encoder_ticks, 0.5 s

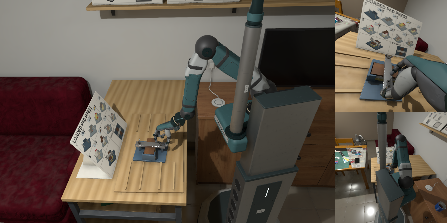R joints -73 45 129 -35 31, 173 470 94, -25 23 -94, 66 75 0, 30, tips 15 15 124, 15 78 125, 7 43 74. Torso joints 756. Base. Camera -806 596 1099, 77 -13 -63, -20 -98 -4
1218,2560,3511,1648,2397,30,15,15,124,15,78,125,7,43,74,756,0,0,2048

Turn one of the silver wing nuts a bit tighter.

1223,2424,3580,1720,2336,30,16,15,124,15,78,125,7,43,73,756,0,0,2048
